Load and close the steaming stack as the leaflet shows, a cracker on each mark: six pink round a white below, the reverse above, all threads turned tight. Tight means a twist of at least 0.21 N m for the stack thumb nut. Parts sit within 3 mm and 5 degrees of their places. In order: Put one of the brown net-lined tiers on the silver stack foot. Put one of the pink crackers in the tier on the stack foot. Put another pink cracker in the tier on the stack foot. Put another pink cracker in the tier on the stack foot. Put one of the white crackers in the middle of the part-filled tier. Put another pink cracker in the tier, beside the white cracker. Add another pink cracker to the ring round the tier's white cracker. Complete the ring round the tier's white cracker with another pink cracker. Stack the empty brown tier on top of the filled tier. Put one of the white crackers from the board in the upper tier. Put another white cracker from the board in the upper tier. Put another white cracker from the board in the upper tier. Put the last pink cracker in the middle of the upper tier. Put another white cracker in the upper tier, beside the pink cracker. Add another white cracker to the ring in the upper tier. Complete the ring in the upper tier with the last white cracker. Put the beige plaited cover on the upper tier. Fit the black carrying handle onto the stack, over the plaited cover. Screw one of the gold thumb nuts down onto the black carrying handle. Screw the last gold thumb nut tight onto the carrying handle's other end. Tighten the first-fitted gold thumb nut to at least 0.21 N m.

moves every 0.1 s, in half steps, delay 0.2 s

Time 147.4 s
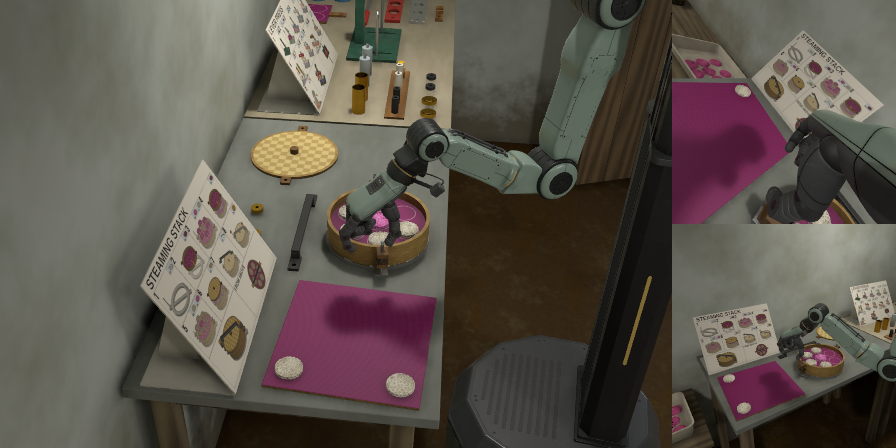C537 R519774588500600500402500480041t520515642i520597643m508552590r487548580e618753630

R519516397497540500500
R519520397500542500500
R519522397500542500500
R519526397500540500500
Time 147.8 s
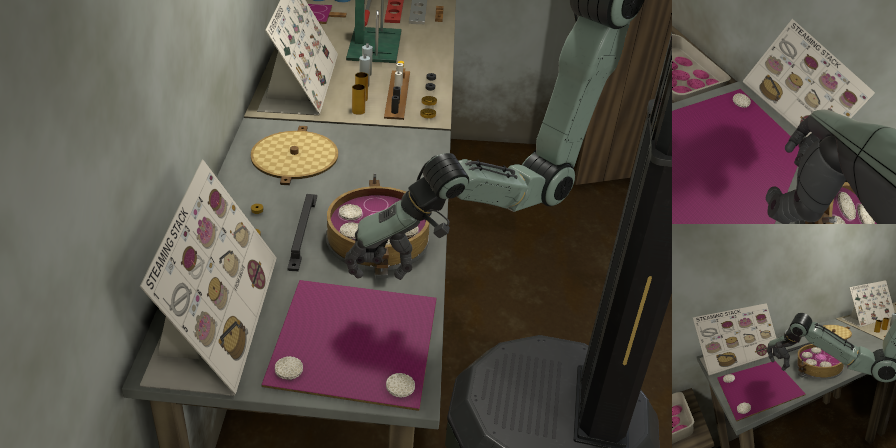C537 R522777568500600500400500506041t520515642i520597643m508552590r487548580e614752622

R518530401498538499500
R516530410498536499500
R515530419500534500500
R513528428500530500500
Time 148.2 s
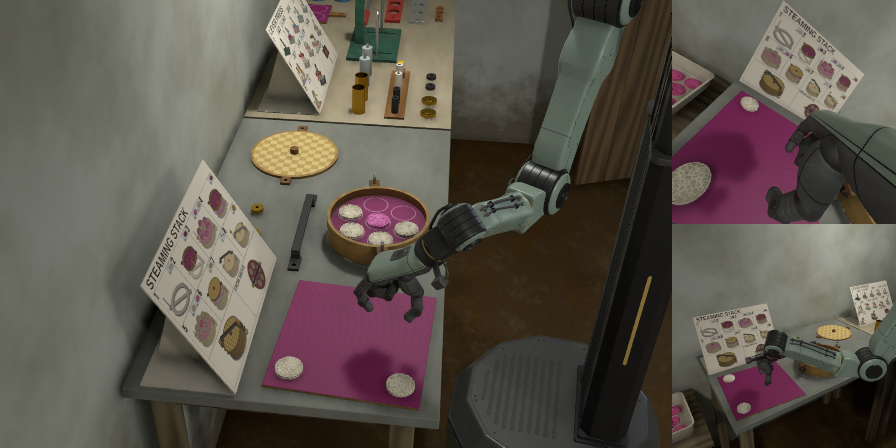C537 R526783543500600500408500540041t520515642i520597643m508552590r487548580e606743600

R512526435497526500500
R512526440497522500500
R510528449498520499500
R508530455498518499500
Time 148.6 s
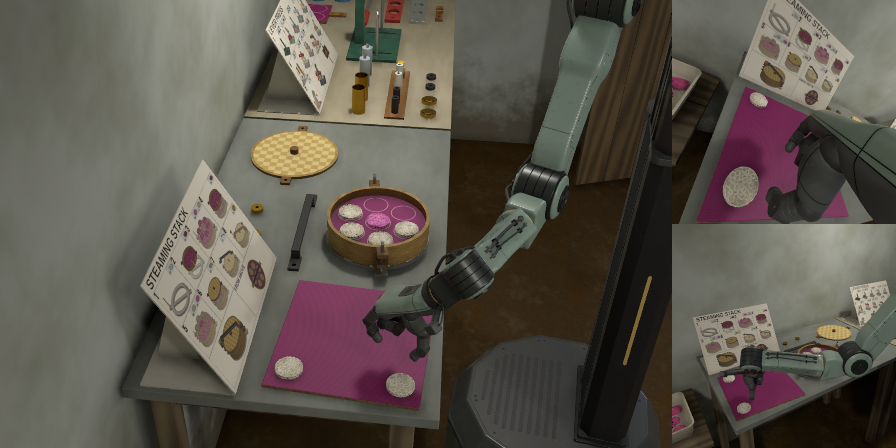C537 R529790528500600500420500560041t520515642i520597643m508552590r487548580e601734584

R504524470500512500500
R503510487
hold
hold
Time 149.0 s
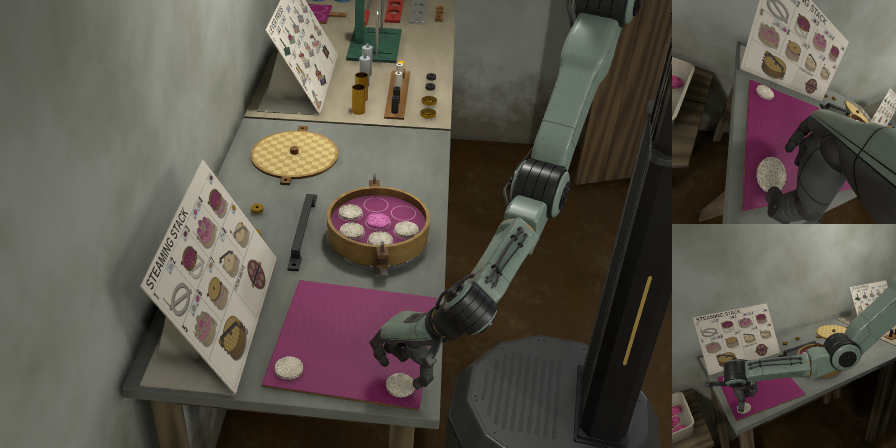C537 R531796519500600501427499568041t520515642i520597643m508552590r487548580e598725575

hold
R500514500
R502526501
R502526501
